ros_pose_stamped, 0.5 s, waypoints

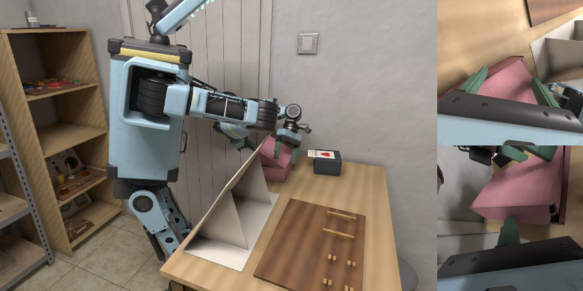R 404 80 905, 72 17 -67, -23 -86 -47, 0. L 513 -23 886, -32 -45 -84, -86 -23 45, 93. Base. Camera 66 -1059 1418, 14 91 -39, 99 -16 -3
right_pose: {position: {x: 0.4041, y: 0.0800, z: 0.9046}, orientation: {x: -0.891, y: 0.200, z: -0.366, w: 0.179}}
right_gripper: {position: 0.0000}
left_pose: {position: {x: 0.5130, y: -0.0228, z: 0.8860}, orientation: {x: 0.785, y: -0.549, z: -0.003, w: 0.286}}
left_gripper: {position: 0.0925}
base: {forward: 0.0000, left: 0.0000, turn_left: 0.000}

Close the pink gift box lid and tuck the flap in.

right_pose: {position: {x: 0.4061, y: 0.0699, z: 0.8990}, orientation: {x: -0.891, y: 0.201, z: -0.366, w: 0.176}}
left_pose: {position: {x: 0.5119, y: -0.0227, z: 0.8820}, orientation: {x: 0.786, y: -0.548, z: -0.005, w: 0.287}}
left_gripper: {position: 0.0922}
base: {forward: 0.0001, left: 0.0000, turn_left: 0.000}
